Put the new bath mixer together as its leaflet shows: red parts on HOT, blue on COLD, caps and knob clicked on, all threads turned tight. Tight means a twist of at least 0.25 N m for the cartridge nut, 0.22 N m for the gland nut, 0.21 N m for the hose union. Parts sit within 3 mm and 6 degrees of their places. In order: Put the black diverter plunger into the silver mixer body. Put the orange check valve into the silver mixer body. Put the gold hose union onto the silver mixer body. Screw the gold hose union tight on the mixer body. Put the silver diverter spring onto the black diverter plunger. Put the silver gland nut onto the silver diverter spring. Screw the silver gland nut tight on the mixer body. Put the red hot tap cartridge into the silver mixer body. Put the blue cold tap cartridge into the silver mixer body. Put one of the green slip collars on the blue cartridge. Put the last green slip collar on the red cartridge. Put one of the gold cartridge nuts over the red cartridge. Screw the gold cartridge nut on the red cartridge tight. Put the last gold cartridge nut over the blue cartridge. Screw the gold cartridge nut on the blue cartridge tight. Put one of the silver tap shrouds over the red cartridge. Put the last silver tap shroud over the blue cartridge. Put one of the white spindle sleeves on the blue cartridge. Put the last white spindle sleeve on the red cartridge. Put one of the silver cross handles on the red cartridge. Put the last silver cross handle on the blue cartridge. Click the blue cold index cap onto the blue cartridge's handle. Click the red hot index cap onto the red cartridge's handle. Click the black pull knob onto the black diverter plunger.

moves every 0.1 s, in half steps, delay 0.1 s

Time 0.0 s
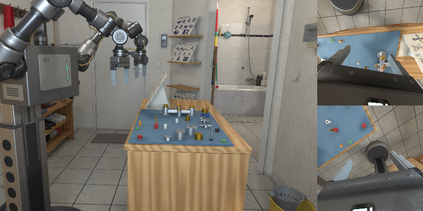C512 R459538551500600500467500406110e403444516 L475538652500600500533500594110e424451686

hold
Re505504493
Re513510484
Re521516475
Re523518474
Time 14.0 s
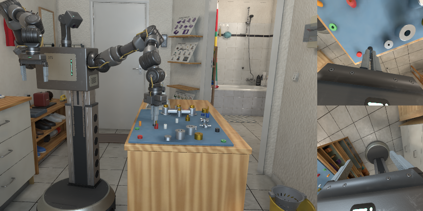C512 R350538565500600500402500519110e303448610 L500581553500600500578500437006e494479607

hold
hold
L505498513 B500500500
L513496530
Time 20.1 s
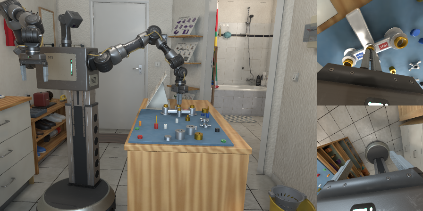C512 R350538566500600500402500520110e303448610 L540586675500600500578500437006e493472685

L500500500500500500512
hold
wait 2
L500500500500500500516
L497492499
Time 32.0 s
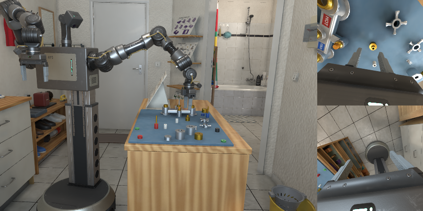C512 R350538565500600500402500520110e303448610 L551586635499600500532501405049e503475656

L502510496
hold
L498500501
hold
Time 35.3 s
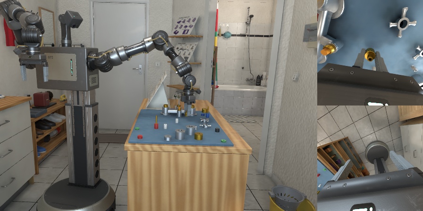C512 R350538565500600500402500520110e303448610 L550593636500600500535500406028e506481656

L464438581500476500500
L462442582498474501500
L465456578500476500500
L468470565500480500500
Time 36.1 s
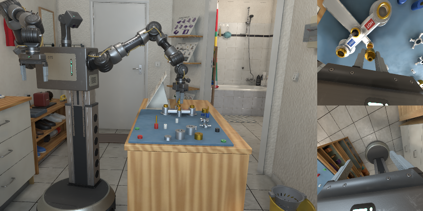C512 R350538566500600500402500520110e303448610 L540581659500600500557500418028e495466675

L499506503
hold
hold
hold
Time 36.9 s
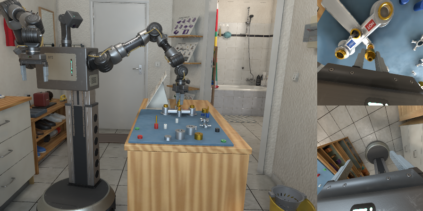C512 R350538566500600500402500520110e303448610 L540582659500600500557500418028e495468675

L502508499
L502510499
L500514500
L498514501
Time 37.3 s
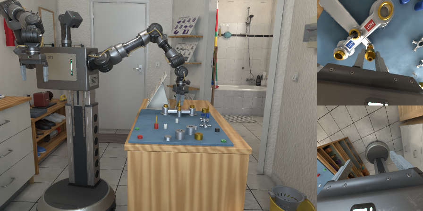C512 R350538566500600500402500520110e303448610 L540584659500600500557500418028e496469675

L498512501
L498510501
L500512500
L500512500
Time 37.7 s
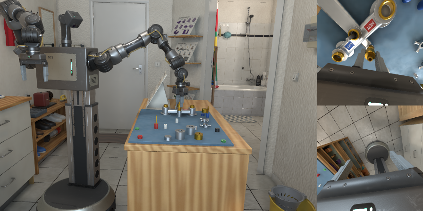C512 R350538566500600500402500520110e303448610 L540587659500600500557500418028e497471675

L500512500
L500508500
L500498500
hold
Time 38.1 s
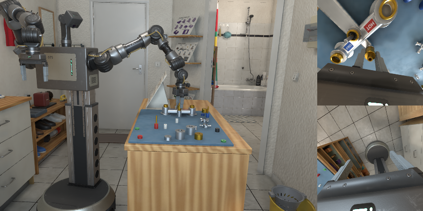C512 R350538566500600500402500520110e303448610 L540588659500600500557500418028e498472675

hold
hold
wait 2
L500498500500502500500
L500498500500512500500
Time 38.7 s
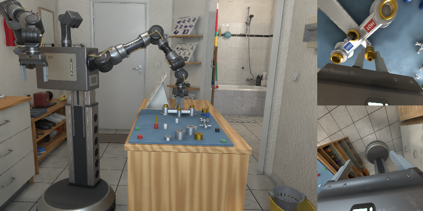C512 R350538566500600500402500520110e303448610 L540588659500600500557500418028e498472675

L500498500500548500500
L500498500500590500500
L500500500500614500500
L500500500500624500500
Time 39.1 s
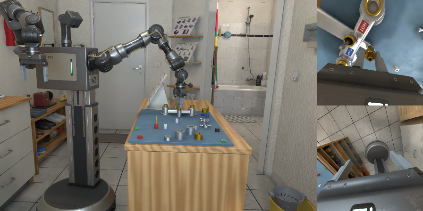C512 R350538566500600500402500520110e303448610 L540588659500600500533500406028e498471672

L500500500500622500500
L500500500500624500500
L500500500500624500500
L498500501500624500500
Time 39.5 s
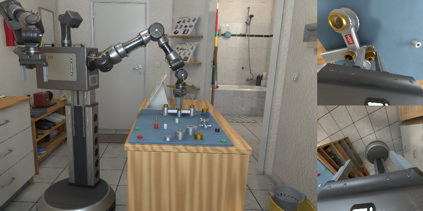C512 R350538566500600500402500520110e303448610 L540588659500600500446500416028e498468665

L498500501500622500500
L501500502500622500500
L501500502500622500500
L501500502500624500500
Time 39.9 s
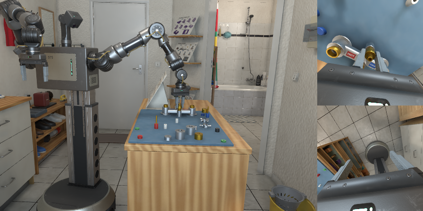C512 R350538565500600500402500520110e303448610 L540588659500600500405500470028e499467657

L501500502500624500500
L501500502500622500500
L501500502500622500500e502506468
L501500502500616500500
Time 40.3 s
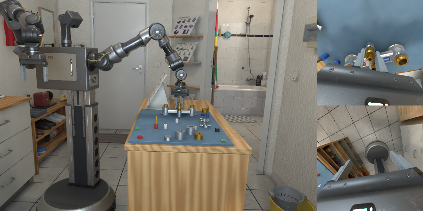C512 R350538566500600500402500520110e303448610 L540588659500600500418500557028e499468649

L501498502500578500500
L501498502500536500500
hold
hold
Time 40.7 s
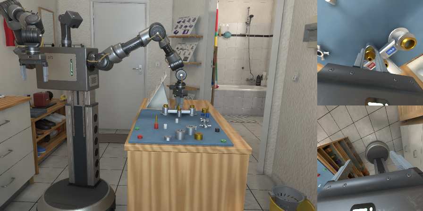C512 R350538565500600500402500520110e303448610 L540588659500600500450500587028e500469645

L501500502500498500510
L501500502500488500500
L501500502500452500500
L501498502500412500500
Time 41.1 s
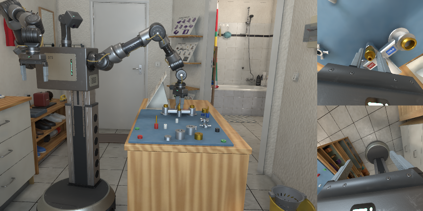C512 R350538566500600500402500520110e303448610 L540589659500600500446500584038e500469645

L500498500500384500500
L500498500500378500500
L499500498500378500500
L500500500500378500500
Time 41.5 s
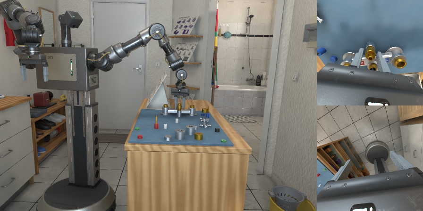C512 R350538566500600500402500520110e303448610 L540588659500600500404500528038e499468651

L500500500500376500500
L498500501500378500500
L498498501500378500500
L498498501500378500500
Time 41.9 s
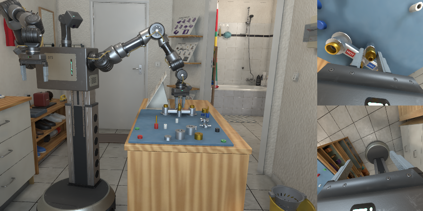C512 R350538566500600500402500520110e303448610 L540589659500600500413500450038e499468658

L500500500501378502500e498508545
L500500500501378502500
L500500500500378500500
L500500500502378499500
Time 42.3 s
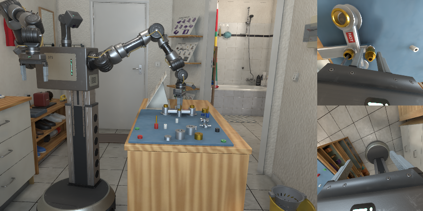C512 R350538566500600500402500520110e303448610 L540588659499600500475499403038e498469666

L499500498500378500500
L500498500500376500500
L500498500500376500500
L500500500501378502500
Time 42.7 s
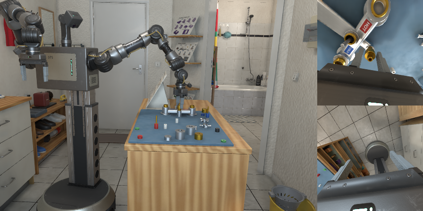C512 R350538565500600500402500520110e303448610 L540588659500600499552499415038e498471674

L500500500501380502500
L500500500500378500500
L498498501500378500500
L498500501500376500500
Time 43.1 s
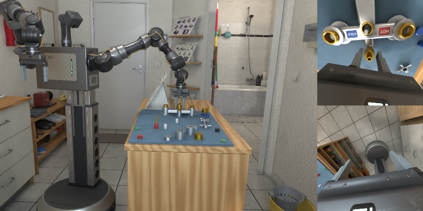C512 R350538565500600500402500520110e303448610 L540588659500600500597500478038e498475680

L498500501501378502500
L500500500501378502500
L500500500501378502500
L500500500500378500500
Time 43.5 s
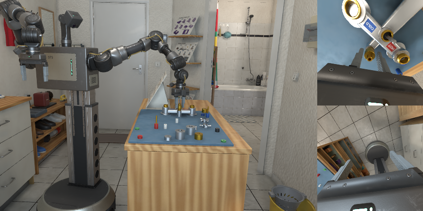C512 R350538566500600500402500520110e303448610 L540588660500600500589500546038e497480686

L500500500500378500500
L500498500500378500500
L500498500500378500500
L500500500500386500500
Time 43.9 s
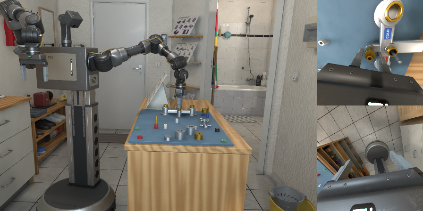C512 R350538566500600500402500520110e303448610 L540588659500600499519501598038e497486691

L497500499501422502500
L498500501501464502500
hold
hold
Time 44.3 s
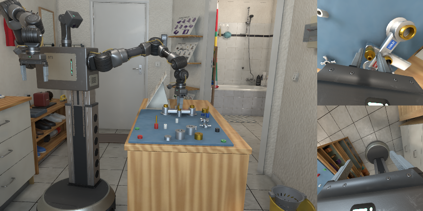C512 R350538566500600500402500520110e303448610 L540588660499600500475500597038e497490694

hold
L500500500500504500462
L500500500500512500500
L500500500500550500500
L500500500499592498500
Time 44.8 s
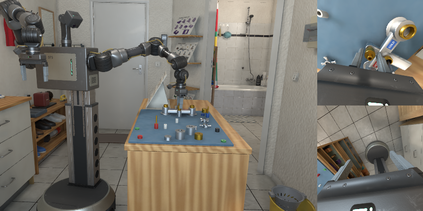C512 R350538566500600500402500520110e303448610 L540588659499600500478500597037e498489693

L498500501499620498500
L498500501500626500500
L498500501500628500500
L499500503500628500500
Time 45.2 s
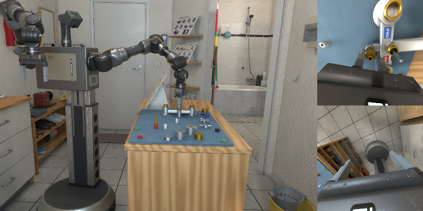C512 R350538565500600500402500520110e303448610 L540589659500600499543501590028e498485690

L499500503500628500500
L499500503502628499500
L500500504502626499500
L500500504502626499500
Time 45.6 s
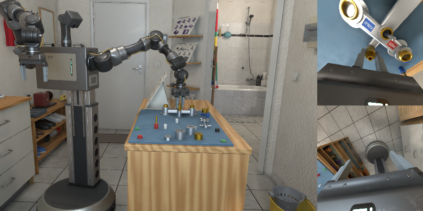C512 R350538565500600500402500520110e303448610 L540589659500600499596500529028e498479685

L500500504500626500500
L502500503500628500500
L503500505499628498500
L503500505501628497500
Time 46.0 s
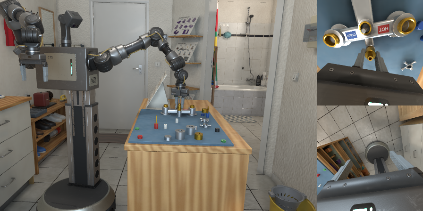C512 R350538565500600500402500520110e303448610 L540589659499600499586500449028e498474679

L505500504501626497500
L505500504501628497500
L504500502500626500500
L505500501500626500500
